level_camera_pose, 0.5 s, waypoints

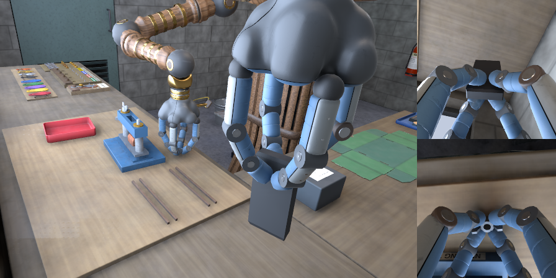R -69 472 878, 0 100 0, -21 0 -98, 14, tips 0 -16 179, 18 0 178, 0 18 178, -17 1 178. L 92 170 287, 0 100 1, 99 0 15, 17, tips 0 19 178, 17 3 177, -4 -18 178, -19 -4 177. Base. Camera 1362, 3 44 90, 100 -7 0
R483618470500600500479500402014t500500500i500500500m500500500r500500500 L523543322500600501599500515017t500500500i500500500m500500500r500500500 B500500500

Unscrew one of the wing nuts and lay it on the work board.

R482617470500600500479500402020t500496500i504500500m500504500r496500500 L523542322500600501599500515002t497484490i485486491m514519489r516515490
